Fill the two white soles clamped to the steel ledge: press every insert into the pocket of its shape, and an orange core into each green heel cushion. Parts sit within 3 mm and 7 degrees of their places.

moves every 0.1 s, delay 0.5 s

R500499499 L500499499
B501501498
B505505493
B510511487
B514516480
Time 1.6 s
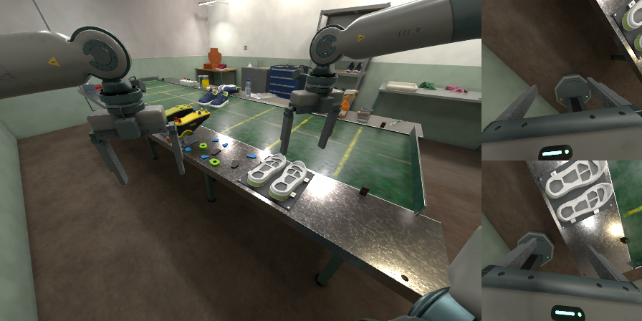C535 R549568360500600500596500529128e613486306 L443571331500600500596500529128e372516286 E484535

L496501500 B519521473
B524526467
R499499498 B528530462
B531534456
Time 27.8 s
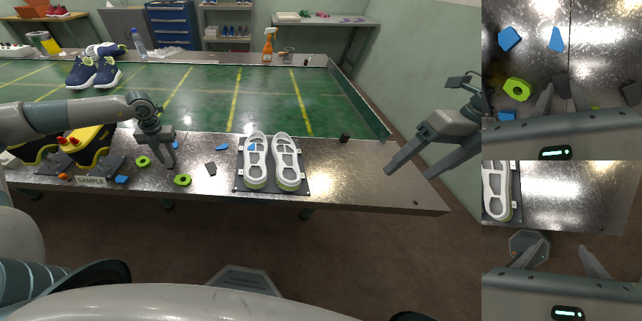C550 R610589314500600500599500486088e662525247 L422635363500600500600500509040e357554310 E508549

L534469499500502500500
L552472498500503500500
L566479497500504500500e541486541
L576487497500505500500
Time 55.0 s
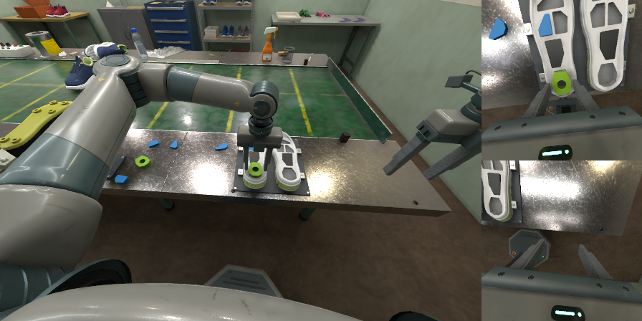C550 R610589314500600500599500486088e662525247 L513619342500600500600500493057e429544350 E508549

L499509499
L499513499
L499515499
L498521499e500512501
L498526499e500514501
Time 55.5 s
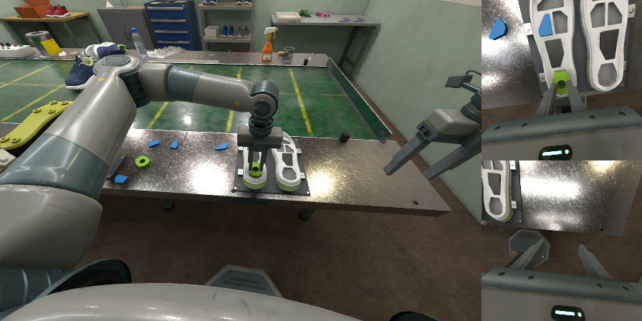C550 R610589314500600500599500486088e662525247 L513619342500600500600500493027e429545350 E508549

L498530499e501517501
L498531499e501519501
Re499499501 Le502515501
hold
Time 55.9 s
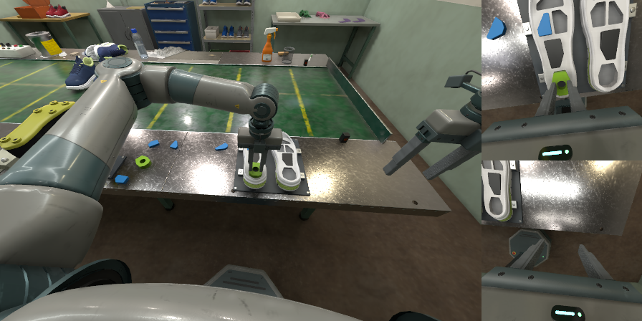C550 R610589314500600500599500486088e662525247 L514621343500600500600500493027e429546351 E508549

hold
hold
hold
L498509499
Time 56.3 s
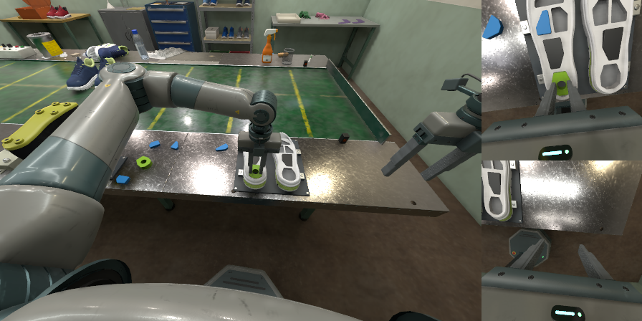C550 R610590315500600500599500486088e662526248 L514625343500600500600500493027e430549351 E508549

L498498499
L496492499500499500500
L491486499500498500500
L477478498501494500500
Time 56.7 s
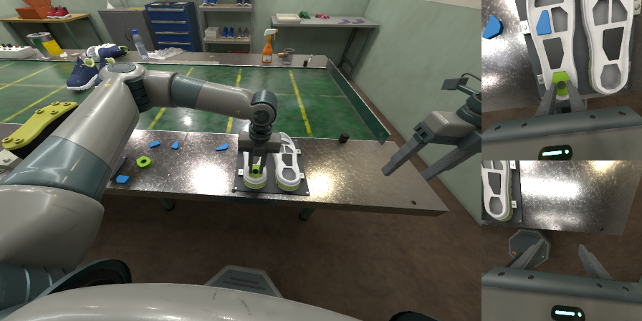C550 R610590315500600500599500486088e662525248 L514625343500600500600500493027e430548351 E508549

L462475497502489500500
L443480498502483500500
L429488499502478500514e431491482
L419495499502475500500e421495475
